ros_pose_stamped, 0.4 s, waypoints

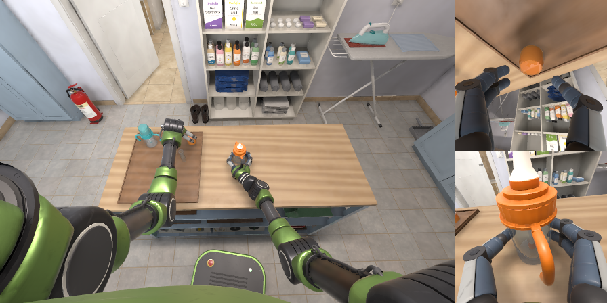R 634 31 47, 96 17 -23, 17 -98 0, 51, tips 0 -34 145, 12 33 146, -12 34 146. L 693 314 84, 37 -24 -90, 54 84 0, 68, tips 0 43 146, 12 -42 147, -12 -42 146. Base. Camera 103 11 907, 53 8 -84, 15 -99 0
right_pose: {position: {x: 0.6338, y: 0.0311, z: 0.0470}, orientation: {x: -0.780, y: -0.069, z: -0.620, w: 0.054}}
right_gripper: {position: 0.0511}
right_thumb: {thumb_x: 0.0000, thumb_y: -0.0344, thumb_z: 0.1449}
right_index: {index_x: 0.0115, index_y: 0.0332, index_z: 0.1459}
right_middle: {middle_x: -0.0115, middle_y: 0.0343, middle_z: 0.1460}
left_pose: {position: {x: 0.6935, y: 0.3138, z: 0.0844}, orientation: {x: 0.273, y: 0.935, z: -0.065, w: 0.216}}
left_gripper: {position: 0.0681}
left_thumb: {thumb_x: 0.0000, thumb_y: 0.0430, thumb_z: 0.1457}
left_index: {index_x: 0.0115, index_y: -0.0422, index_z: 0.1466}
left_middle: {middle_x: -0.0115, middle_y: -0.0423, middle_z: 0.1463}
base: {forward: 0.0000, left: 0.0000, turn_left: 0.000}

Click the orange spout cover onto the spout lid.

right_pose: {position: {x: 0.6335, y: 0.0311, z: 0.0464}, orientation: {x: -0.781, y: -0.069, z: -0.619, w: 0.053}}
right_gripper: {position: 0.0363}
right_thumb: {thumb_x: 0.0000, thumb_y: -0.0103, thumb_z: 0.1385}
right_index: {index_x: 0.0115, index_y: 0.0134, index_z: 0.1413}
right_middle: {middle_x: -0.0115, middle_y: 0.0132, middle_z: 0.1411}
left_pose: {position: {x: 0.6963, y: 0.3107, z: 0.0621}, orientation: {x: 0.272, y: 0.937, z: -0.064, w: 0.211}}
left_gripper: {position: 0.0588}
left_thumb: {thumb_x: 0.0000, thumb_y: 0.0357, thumb_z: 0.1452}
left_index: {index_x: 0.0115, index_y: -0.0361, index_z: 0.1466}
left_middle: {middle_x: -0.0115, middle_y: -0.0360, middle_z: 0.1463}
base: {forward: -0.0003, left: 0.0003, turn_left: 0.000}
